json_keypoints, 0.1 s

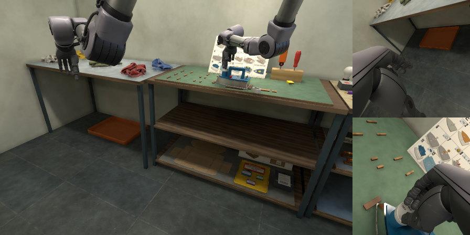R 574 -418 903, 0 1 -100, 85 -52 -1, 14, tips 13 29 125, 21 58 125, 5 58 125, -11 40 65, -27 38 59. L 595 423 930, 0 0 -100, -100 0 0, 96, tips 15 12 123, 26 -105 124, 5 -106 125, -16 -106 122, -40 -102 103. Base. Camera -384 433 1141, 80 -42 -43, -47 -88 1
{"right": {"points": [574.6, -419.1, 1022.7, 559.9, -409.1, 902.9, 588.6, -426.7, 902.6], "thumb": [12.9, 29.4, 124.8], "index": [21.4, 57.8, 124.9], "middle": [5.0, 58.3, 124.9], "ring": [-11.3, 40.4, 65.3], "little": [-27.1, 37.6, 58.8]}, "left": {"points": [594.5, 423.1, 1050.4, 536.7, 422.9, 930.3, 652.7, 422.9, 930.5], "thumb": [15.0, 12.0, 123.1], "index": [25.9, -105.4, 124.4], "middle": [5.0, -106.2, 125.3], "ring": [-16.1, -106.3, 121.7], "little": [-39.7, -102.0, 103.2]}, "base": [0.0, 0.0, 0.000]}

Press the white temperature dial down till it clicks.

{"right": {"points": [567.7, -416.6, 1003.6, 553.4, -407.1, 883.6, 581.6, -424.4, 883.5], "thumb": [16.6, 32.5, 125.3], "index": [21.8, 60.0, 125.6], "middle": [5.0, 60.4, 125.8], "ring": [-11.4, 40.5, 66.0], "little": [-27.1, 37.7, 59.3]}, "left": {"points": [592.4, 424.8, 1050.5, 534.5, 424.8, 930.5, 650.5, 424.8, 930.5]}, "base": [-0.1, 0.0, 0.000]}
